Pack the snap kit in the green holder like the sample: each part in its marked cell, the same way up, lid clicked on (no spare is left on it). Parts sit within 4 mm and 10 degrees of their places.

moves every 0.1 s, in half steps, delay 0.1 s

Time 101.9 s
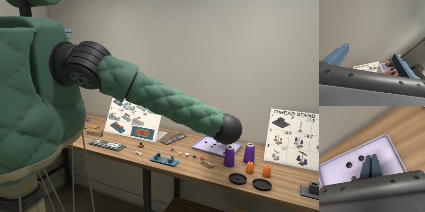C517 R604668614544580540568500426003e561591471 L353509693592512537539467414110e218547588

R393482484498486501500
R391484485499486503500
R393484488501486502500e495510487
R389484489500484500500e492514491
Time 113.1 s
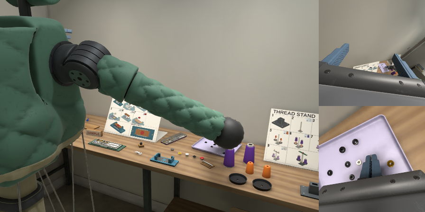C517 R598673606544581539567500425003e560592464 L353509693592512537539467414110e218547588

R499480498
hold
R502496499
hold
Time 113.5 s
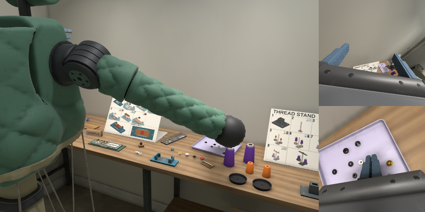C517 R598669606543581538567500425003e561590464 L352509693592512537539468414110e218547588

hold
hold
R477494500502498499500
R448490503502494499500
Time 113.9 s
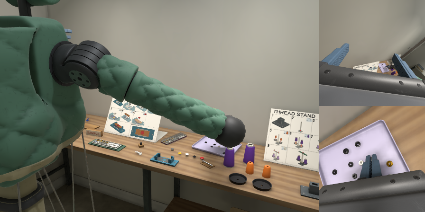C517 R598669607544581539567500426003e561590464 L353509693592512537539468414110e218547588

R421484507500492500500
R403482508498488501500
R393482512498486501500
R393482512501486502500
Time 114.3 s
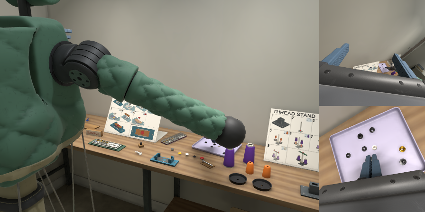C517 R580666608541581542572499431003e561590462 L353509693592512537539468414110e218547588

R389482512501484502500
R389484509500484500500e489524516
R389486512498482501500e485528523
R389488512498482501500
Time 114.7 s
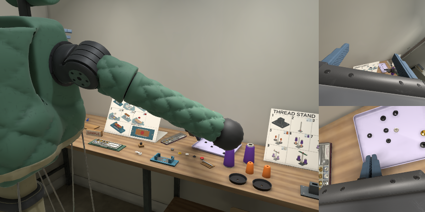C517 R556663611536581546579499439003e560593463 L352509693592512537539467414110e218547589

R389488512500482500500
R390490511501480502500
R390492511501480502500
R390492511498480501500
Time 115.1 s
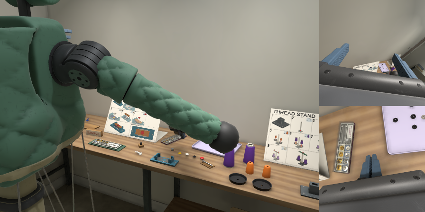C517 R532661614528582550587500451003e557597467 L352509693592512537539467414110e218547589

R390492511498480501500
R389494512500480500500
R390496511501480502500
R389496509499480503500
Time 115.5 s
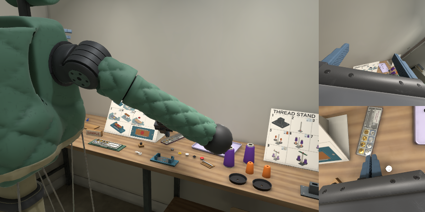C517 R508660617521582553593499464003e554602474 L352509693592512537539467414110e218547589

R392494510498480501500
R388496510500478500500e467536550
R392496510500478500500e464536549
R388498510501480502500
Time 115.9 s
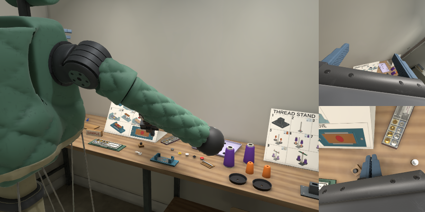C517 R485660620512582555598500479003e548608483 L352509693592512537539467414110e218547589

R390496511501480502500
R392498510498480501500
R389500509498480501500
R390500511500482500500
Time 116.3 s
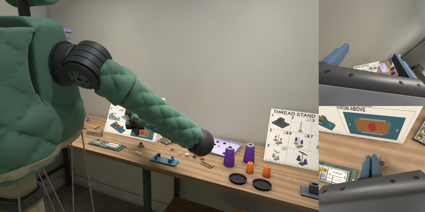C517 R461659623504583556600500494003e541615493 L352509693592512537539467414110e218547589

R388502510500480500500e448532561
R389502509500482500500e445532560
R389504509500482500500e443530561
R389504509500482500500e440526563
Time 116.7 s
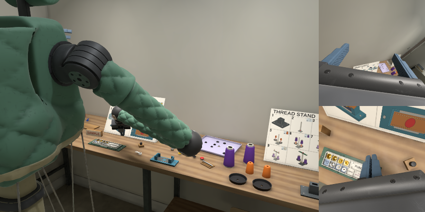C517 R437660626496583556600500507003e531621505 L352509693592512537539467414110e218547589

R389508509498484501500e436524561
R391510508498486501500e433524560
R389512509500486500500e431524557
R396514508500486500500e432522554
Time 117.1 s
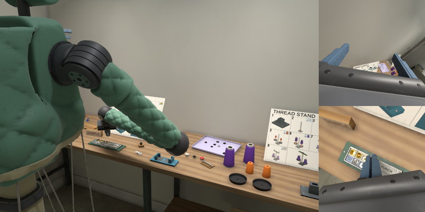C517 R414663628490583554598500519003e518626517 L352509693592512537539467414110e218547589

R412516508501488502500
R433520505501492502500
R462524502
R481526500500498500500
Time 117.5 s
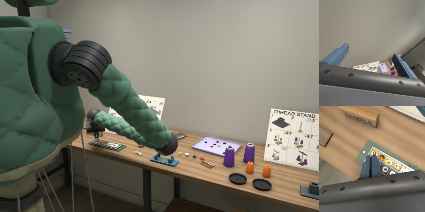C517 R396668630485583554597500526003e506630525 L352509693592512537539467414110e218547589

R498516497
hold
hold
hold
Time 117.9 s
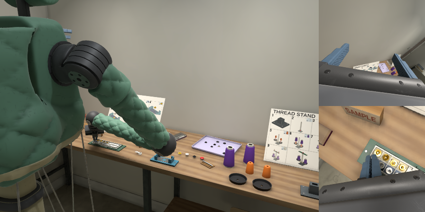C517 R395671630485583553596500527003e504632525 L352509693592512537539468414110e218547589

R502504499
R502510499
R501508497
hold
hold
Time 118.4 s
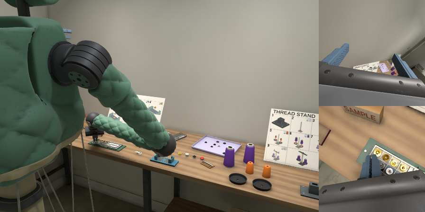C517 R395673630485583553596500527003e504632525 L352509693592512537539467414110e218547589

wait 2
R502498499500500500531
hold
R501496497
hold
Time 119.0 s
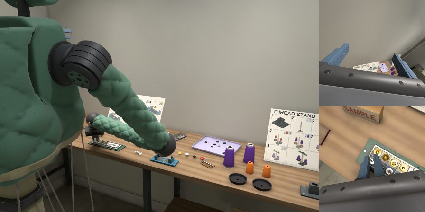C517 R395673630485583553596500526021e504632525 L352509693592512537539467414110e218547589

R501492497
R505476497500502500500
R516456495e506492506
R547452489500508500500
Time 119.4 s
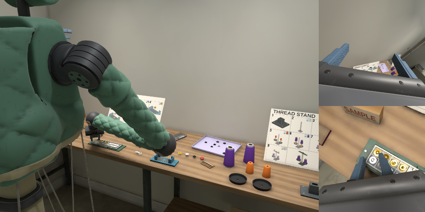C517 R395671630486583553597500526034e505631526 L352509693592512537539467414110e218547589

R579458481500512500500
R601468478500516500500
R608474478500516500500e559482454
R605480478500518500500
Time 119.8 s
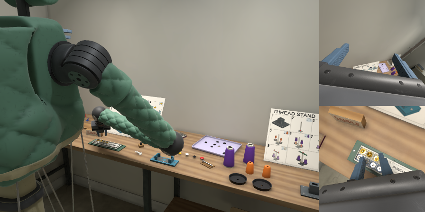C517 R410662627490583554598500518034e515628519 L352509693592512537539467414110e218547589

R607486477500520500500
R607490477500522500500
R610494477500522500500
R608494478500522500500e543482447
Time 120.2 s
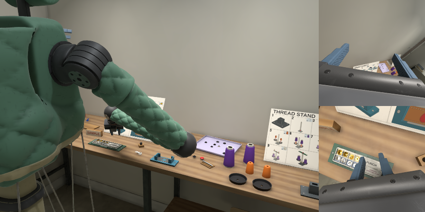C517 R433660623498584555600500504034e527624507 L352509693592512537539467414110e218547589

R611496476500522500500e539482444
R609498476500522500500
R607500477499524498500
R607500477499524498500
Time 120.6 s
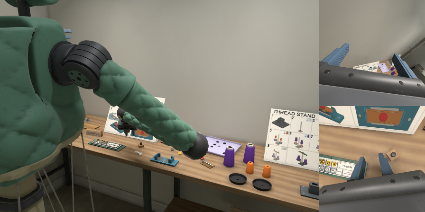C517 R456659618506584554599501488034e537619494 L352509693592512537539468414110e218547589

R609502476500522500500
R609504476500522500500
R609506475500522500500e525478453
R605508478500520500500e522480455
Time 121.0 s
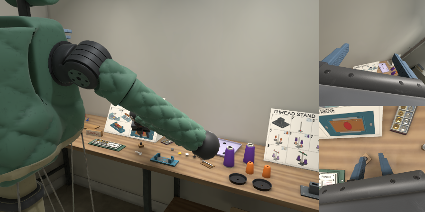C517 R479660613515584552596500471034e545613482 L352509693592512537539467414110e218547589

R607514477500518500500
R607518477499518498500
R602520477500518500500
R588524480500514500500
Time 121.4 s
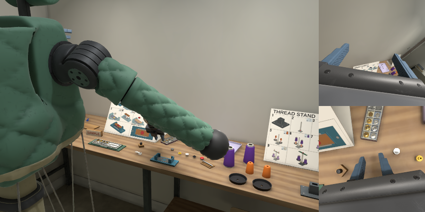C517 R502663609523584549591500458034e551607471 L352509693592512537539467414110e218547589

R575524481500510500500
R548526488
R525524492502502499500
R511516496
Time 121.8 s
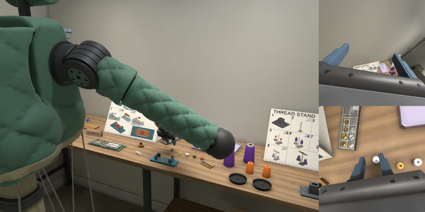C517 R517669606526584547587500451034e554603465 L352509693592512537539467414110e218547589

hold
hold
hold
R501510497
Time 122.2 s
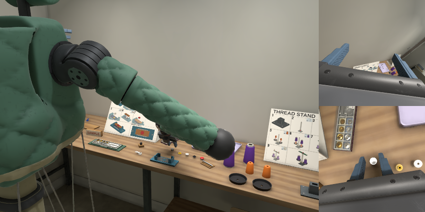C517 R519671605527584547587500451034e553603464 L352509693592512537539467414110e218547589

R501522497498500501500
R499522498
R502516499
R501508497
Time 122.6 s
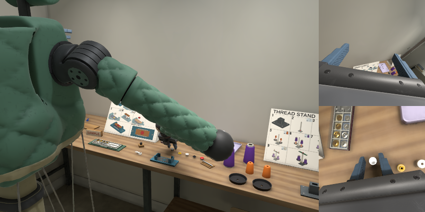C517 R519675605526584547587500451034e553605465 L352509693592512537539467414110e218547589

hold
hold
hold
R501498497500500500466
hold
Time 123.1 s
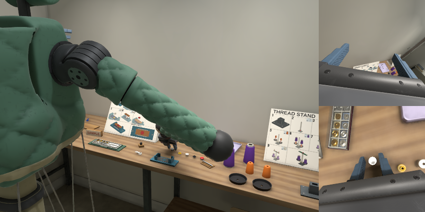C517 R519676605526584547587500451034e552605465 L352509693592512537539467414110e218547589

hold
hold
hold
hold
R500492500
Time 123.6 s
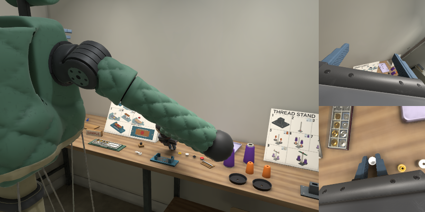C517 R519676605526584547587500451019e552605465 L352509693592512537539467414110e218547589

R500482500
R501472497502500499500
R502468496
R502474496
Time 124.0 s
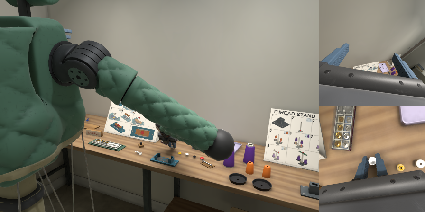C517 R519672605527584547587500451019e553604465 L352509693592512537539467414110e218547589

hold
hold
hold
R478490502
R454484504500498500500
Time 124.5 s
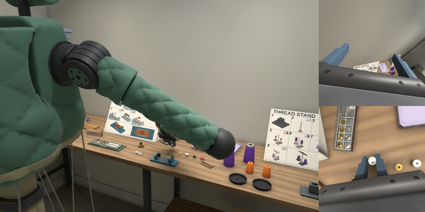C517 R519670605527584547587500451019e554603465 L352509693592512537539467414110e218547589

R430478507500494500500
R411474511500492500500e475536540
R400474512500492500500
R398480511500492500500
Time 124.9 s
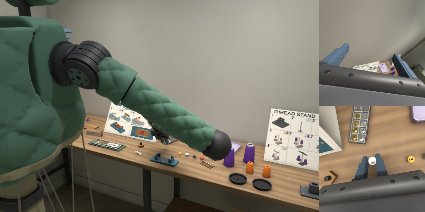C517 R505666607525584548589500454019e551607470 L352509693592512537539468414110e218547589

R396482513500490500500
R395486511500490500500
R398490512501490502500
R396490513501488502500
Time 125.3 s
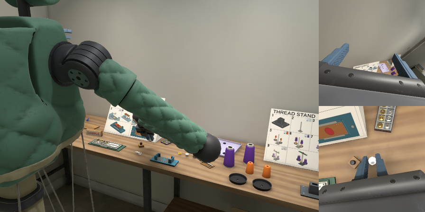C517 R482663610522584549592499460019e544615480 L352509693592512537539467414110e218547589

R395492511500488500500
R395494511498488501500e446540558
R395498511498490501500
R395498511501490502500
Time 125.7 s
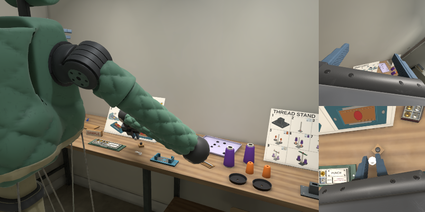C517 R460662613518584551595500468019e534623491 L352509693592512537539467414110e218547589

R396500513501490502500
R395506511500490500500
R398510512500490500500
R404516510501492502500e432532547
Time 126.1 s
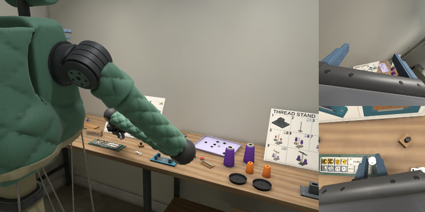C517 R437663616514584552597500475019e522630503 L352509693592512537539467414110e218547589

R419520508501494502500e438530537
R440524505500496500500
R466528501
R487528498
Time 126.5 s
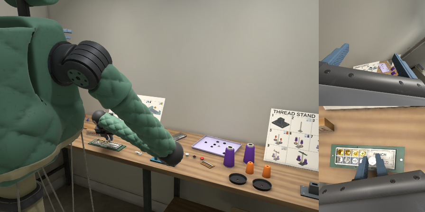C517 R420667619511584552598500479019e511636510 L352509693592512537539467414110e218547589

R499518498
hold
hold
R501496497
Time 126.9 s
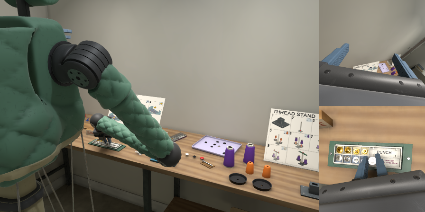C517 R418672619511585552598500479019e509637510 L352509693592512537539468414110e218547589

hold
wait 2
R502496496
hold
hold
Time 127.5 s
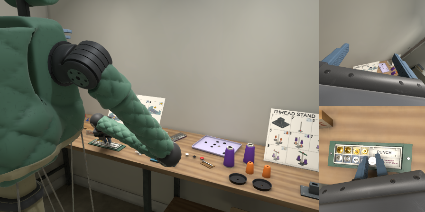C517 R418671619511585552598500479019e509637510 L352509693592512537539467414110e218547589

hold
R500500500
R500504500
R501506497
R501506497
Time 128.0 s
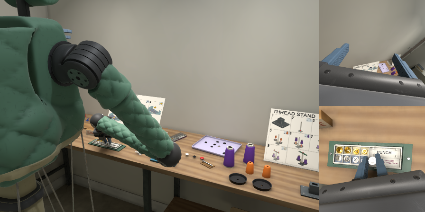C517 R418672619511585552598500479019e509637510 L352509693592512537539467414110e218547589

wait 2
R501498497
hold
R501498497502500499510
R501498497502500499506
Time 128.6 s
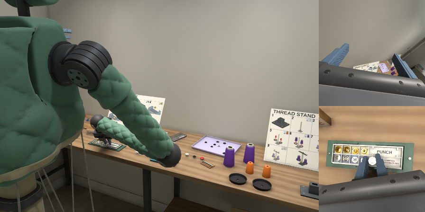C517 R418673619511585552598500479019e509637510 L352509693592512537539467414110e218547589

hold
hold
R503492498
R508474498500502500500
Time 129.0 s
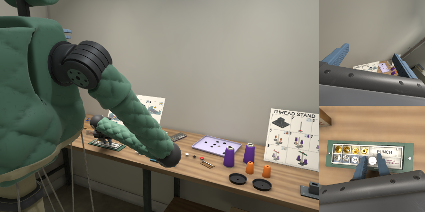C517 R418673619511584553598500479025e509637509 L352509693592512537539467414110e218547589

R519456496498506501500
R553452495497516502500
R588462492497528502500
R603472490495534503500e524492474
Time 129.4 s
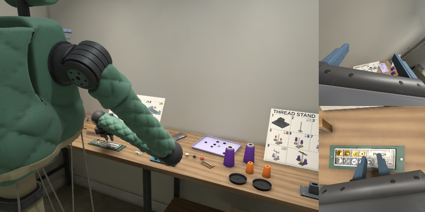C517 R423666618514585551597500474025e512635510 L352509693592512537539467414110e218547589

R605476489495536503500e520494474
R599482486494538501500e517496478
R595484484494538501500e517496481
R591488481495538503500e516498479
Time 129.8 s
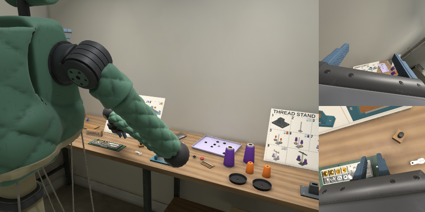C517 R445662617524587543587501450025e518633503 L352509693592512537539468414110e218547589

R587490479495536503500e514498476
R583492475496536505500
R582492473496538505500
R579494472496536505500
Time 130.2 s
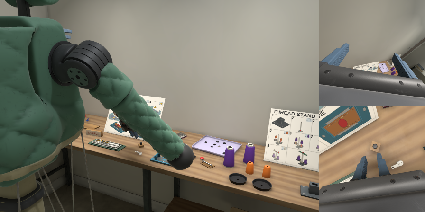C517 R464660613532589532570501428025e522633496 L352509693592512537539467414110e218547589

R579494472496536505500
R576496471496536505500
R573496471498538504500
R572496472498536504500e499506479
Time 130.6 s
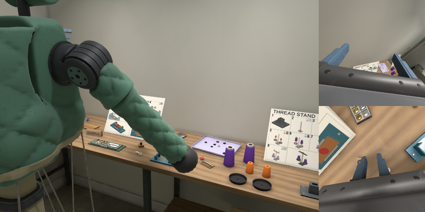C517 R480659607535592520548501412025e525632489 L352509693592512537539467414110e218547589

R574496468498536504500
R571498467499536505500
R573498466499538505500
R569500467499536505500
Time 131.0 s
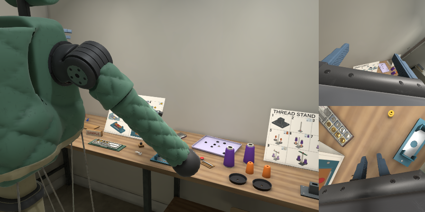C517 R496659601535593509522500403025e526633482 L352509693592512537539467414110e218547589

R571498467499536505500
R570498466500536507500
R571500463501536506500e497506476
R571502463501538506500e495508475
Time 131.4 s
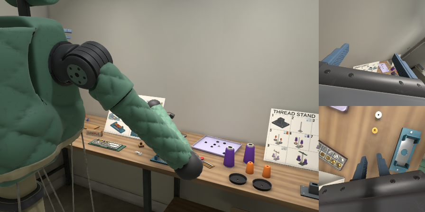C517 R511659594531595499495500400025e527632475 L352509693592512537539467414110e218547589

R572502460501538506500e500502477
R572500460500536504500e524478474
R574504456500536504500e552454470
R573504455503536505500e569436467
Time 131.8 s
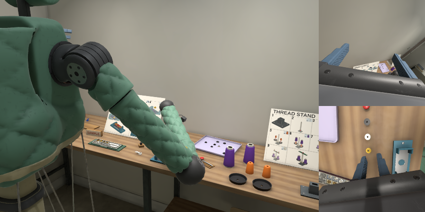C517 R526660586526596491468500405025e529631468 L352509693592512537539467414110e218547589

R574506452503536505500e574424461
R575508446503536505500e558432457
R575510442504536507500e530460452
R576514436504536507500
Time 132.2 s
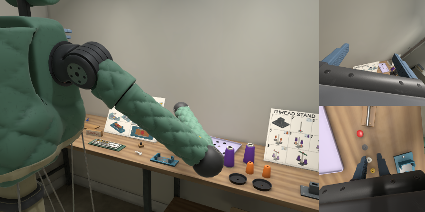C517 R542662576519597487444500417025e544616457 L353509693592512537539468414110e218547589

R575516435505534504500
R572520437504532502500
R561522446504524502500
R543524463501514502500
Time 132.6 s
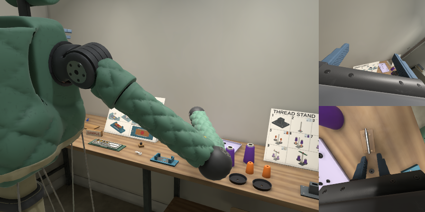C517 R557665563512598486425500434025e546612444 L352509693592512537539468414110e218547589

R523524480500506500500
R508516490
hold
hold
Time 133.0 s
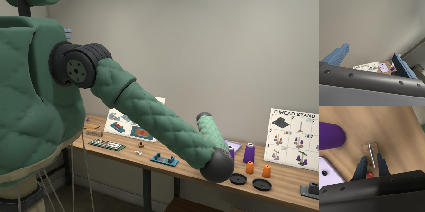C517 R564670558510598486420500439025e546611440 L353509693592512537539467414110e218547589

hold
R501498497
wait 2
R500500500
hold
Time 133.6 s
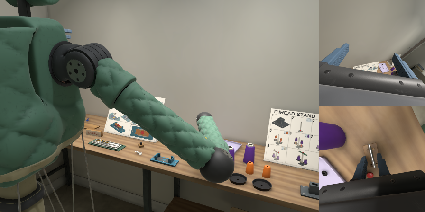C517 R564670558511598486421500439025e546611440 L353509693592512537539468414110e218547589

hold
hold
R501512497
R501526497
R501530497
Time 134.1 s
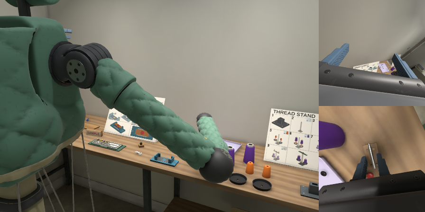C517 R564672558511598486421500439025e546611440 L352509693592512537539468414110e218547589

R502520499
R502510499
hold
hold
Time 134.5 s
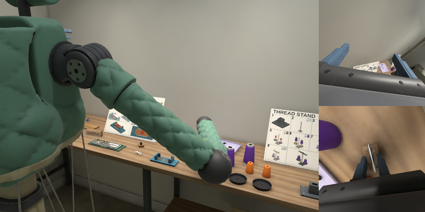C517 R564676558511598486421500439025e544613440 L353509693592512537539467414110e218547589

R499498498500500500475
hold
R501498497
hold
